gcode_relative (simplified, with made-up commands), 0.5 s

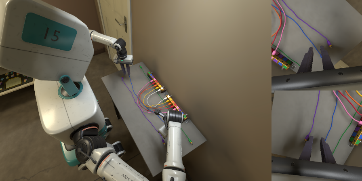R 424 -303 901, 11 2 -99, 98 18 11, 24. L 438 220 902, 9 -8 -99, -70 70 -12, 24. Base. Camera 140 -423 1693, 29 49 -82, 86 -51 0

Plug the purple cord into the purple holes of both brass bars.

T1 G91 G1 X-26.7 Y-18.6 Z-19.5 A-1.2 B5.4 C-21.6 S24.3
T2 G91 G1 X-29.7 Y27.3 Z-20.5 A3.9 B4.4 C14.4 S24.3
